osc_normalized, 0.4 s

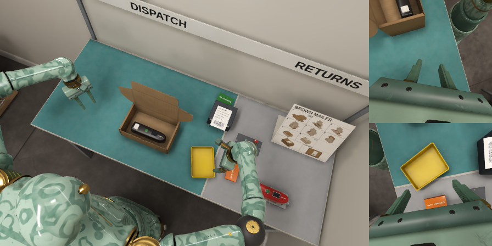R 499 -361 117, -1 29 -96, 100 3 0, 106. L 485 288 154, -19 -34 -92, -87 49 0, 42. Base. Camera 156 -278 1235, 36 11 -93, 39 -92 5

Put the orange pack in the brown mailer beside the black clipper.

[0.006, -0.561, -0.083, 0.033, -0.001, 0.011, -0.92, 0.000, 0.000, 0.000, 0.000, 0.000, 0.000, 0.23, 0.000, 0.000, 0.000]
